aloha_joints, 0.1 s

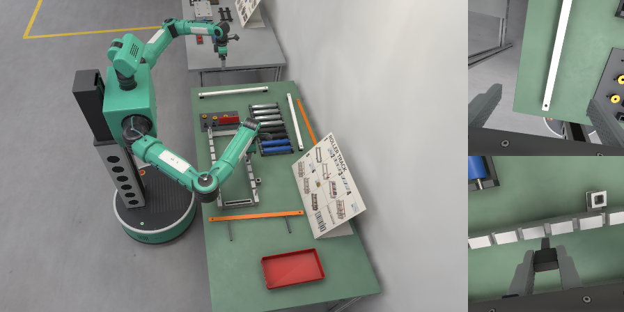R joints 93 51 -91 103 -88 91 -126, 583 -266 129, 0 0 -100, -3 -100 0, 27. L joints 96 62 -77 105 97 -107 45, 547 358 244, 0 0 -100, 0 -100 0, 110. Torso joints 601. Base. Camera 305 -1172 1350, 13 59 -80, 98 -18 3
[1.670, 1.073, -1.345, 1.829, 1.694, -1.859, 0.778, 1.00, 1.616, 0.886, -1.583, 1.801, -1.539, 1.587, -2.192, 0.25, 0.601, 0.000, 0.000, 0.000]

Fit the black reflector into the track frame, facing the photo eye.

[1.671, 1.072, -1.344, 1.828, 1.695, -1.860, 0.778, 1.00, 1.610, 0.942, -1.576, 1.719, -1.548, 1.595, -2.329, 0.00, 0.601, 0.000, 0.000, 0.000]
